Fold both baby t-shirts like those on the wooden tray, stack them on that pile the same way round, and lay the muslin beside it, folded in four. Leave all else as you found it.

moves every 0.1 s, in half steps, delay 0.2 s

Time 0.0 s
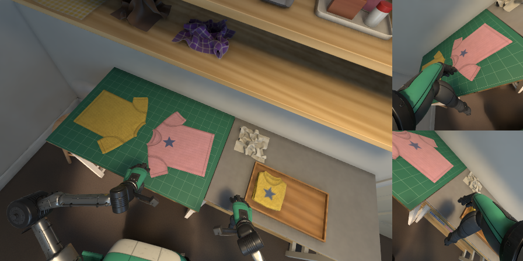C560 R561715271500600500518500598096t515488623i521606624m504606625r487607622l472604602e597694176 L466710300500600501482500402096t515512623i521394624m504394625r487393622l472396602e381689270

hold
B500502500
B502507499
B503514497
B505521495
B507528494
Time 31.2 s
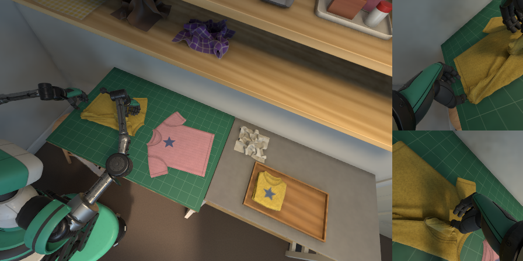C560 R429740405489595472534530589016t516531625i521562625m504561625r488560622l472562609e442703315 L366733410499600497464496407044t515482624i522424626m501424626r487426622l472421609e276702372

R502446497527500491500t500489500i500511500m500512500r500511500l500512500 L497494493i499500499m501500499
R501464496519500493500i500507500r500508500 L498496496503500499500
L499498497t500500501m502500500
Lm502500500
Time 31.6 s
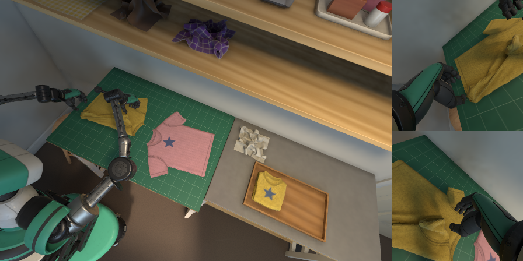C560 R430729407496599490535511593038t515521625i521573625m504574625r488573622l471575609e447699309 L366732408500600499464499407045t515483624i521423626m501423626r487423622l472421609e274702371

hold
hold
hold
hold
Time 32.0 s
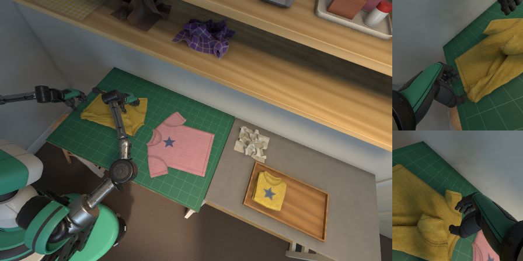C560 R430727407498600493536507593044t515517625i521576625m504576625r488577622l472578609e448699308 L366732408500600500464500407045t515483625i521424625m504424625r487423622l472421609e274702371

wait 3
R499498487499500502500 L501502496500498500500t500497500m500501500r500502500l500502500
R499500476496500502500 L501506491500494500500t501491499i500504500m500502500
R498500466494500501500 L502508487502494501500t500497499i500501500m500501499
R498502463493500503500 L503508485502494501500t500492498i500505499m500503499
R497504460493500503500 L503512485500492500500t500504500i501500500m500501500
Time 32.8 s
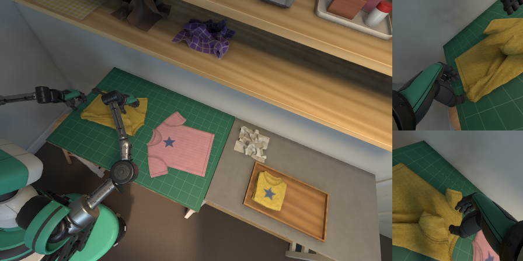C560 R430727404497600492535508593044t515517625i521576625m504576625r488577622l472578609e450699306 L366733407500600500466500406041t515480625i521424625m504424625r487424622l472423609e274702371

R497508457493500503500 L503514485501492498500t500504501m500500501
R495508456493500503500 L502516487501494498500i500498501e503496499
R495510456493500503500 L502516487502494501500
R494512458494500501500 L500514488502494501500
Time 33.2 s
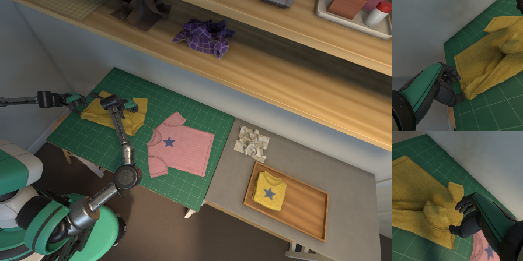C560 R429728396495599488535513593044t515517625i521576625m504576625r488577622l472578609e454700302 L367735404501600501471501404038t515479624i521426625m504426625r487425622l472423609e275702371

R496516459494500501500e517500473 L501516491500496500500
R495518463 L501518496
R496520466 L501520496
R495528471 L499520497
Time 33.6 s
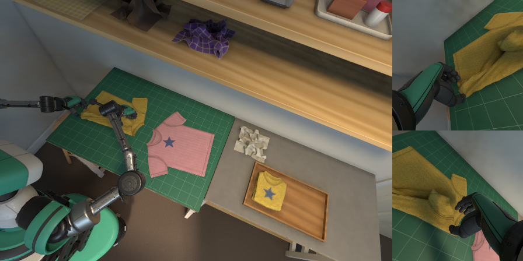C560 R428731387494599484535517592044t515517625i521576625m504576625r488577622l472578609e458701296 L367739402500600502474502403041t515481625i521425626m504425626r487425622l472423609e275702371

R496530473 L500518500
R496532476 L500516500
R496532481 L501516498
R498530484 L500514500
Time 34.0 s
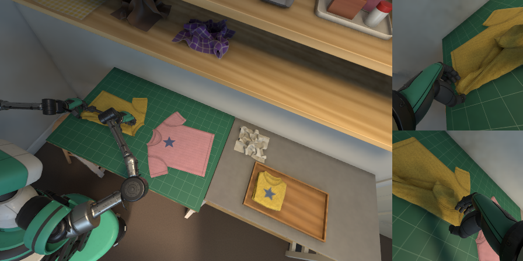C560 R427737380494598484535517592044t515517625i521576625m504576625r488577622l472578609e461703291 L367743402500600502474502403041t515481625i521425626m504425626r487425622l472423609e275704372

R498524489 L500512500
R500512493
R498504496
hold
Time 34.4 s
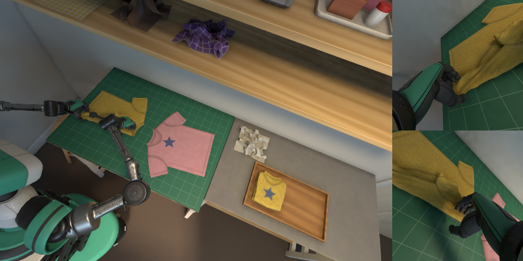C560 R427743377494598484535518592044t515517625i521576625m504576625r488577622l472578609e463706288 L367746402500600502474502403041t515481625i521425626m504425626r487425622l472423609e275705372

hold
hold
R500500500 L500502500
R500502500 L498504499
R500504500 L498504499
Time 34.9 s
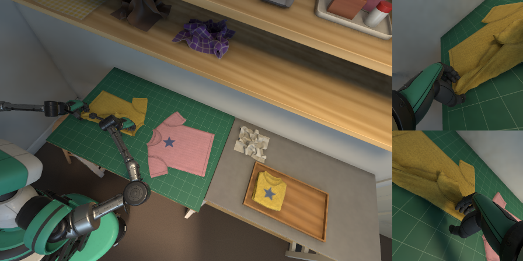C560 R426744377494598483535518592044t515517625i521576625m504576625r488577622l472578609e463706288 L367746402500600502474502403041t515481625i521425626m504425626r487425622l472423609e275705372

R499504497 L500504500
R499504497 L500504500
R500504500 L501504498
R500504500 L500504500
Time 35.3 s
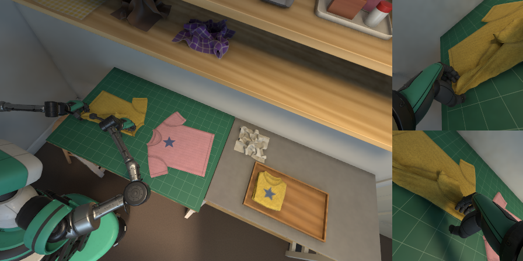C560 R426745377494598483535518592044t515517625i521576625m504577625r488577622l472578609e463706288 L367747402500600502474502403041t515481625i521425626m504425626r487425622l472423609e274705372

R498504499 L500506500
R499504497 Li500501500
Lt500499500r500503500l500502500
R498504496 Lt500494499i500503499m500502499r500507500l500506500
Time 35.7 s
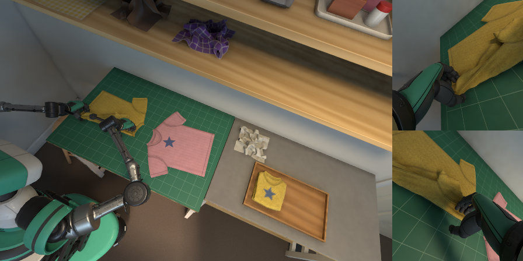C560 R426745377494598484535517592044t515517625i521576625m504576625r488577622l472578609e463707288 L367748402501600502474502403041t515481625i521426626m504426625r487425622l472423609e274706372

R497504493 L501504503t500497500i500503500m500502500r500502500l500502500
R497504491 L502504504t500497500i500502500m500501500r500504500l500504500
R497502491 L502504504t500494499i500504500m500501500l500503500
R497502491 L502504504t500497500m500503500r500502500l500502500
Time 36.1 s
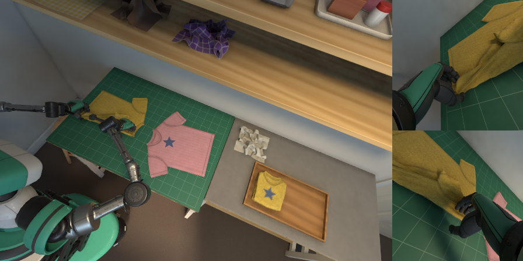C560 R426745376494599484535517592044t515517625i521576625m504577625r488577622l472578609e464707287 L367748402501600502474502403035t515477624i521428625m504428625r487429622l472427609e275706372

R497502491 L501504506t500497500i500502500m500500501r500503500l500503500
R497504491 Lt501493498i500504499m500502500
R497502491i501500500 L501504503t501486496i500507498m500503499r500503500l500503500
R497502491 L501504506t501486497i500507499r500502500l500503500
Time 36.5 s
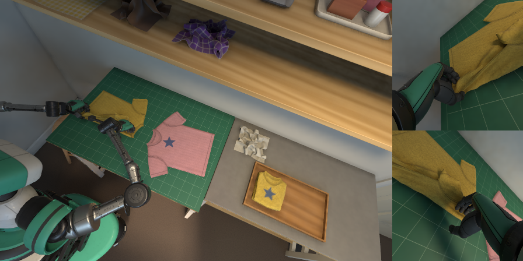C560 R425745374494599484535517592044t515517625i521577625m504577625r488577622l472578609e464707286 L367748403501600502474502403028t515474624i521431625m504430625r487432622l472430609e275706372

R497502491 L501504506m500502500r500502500
R497504491 L502502504i500504500m500502501r500502500l500502500
R497502491 L501502503t500497499i500504499m500502500r500503500l500503500
R497502491m500499501 L502504504t500497499i500504499m500503500r500503500l500503500
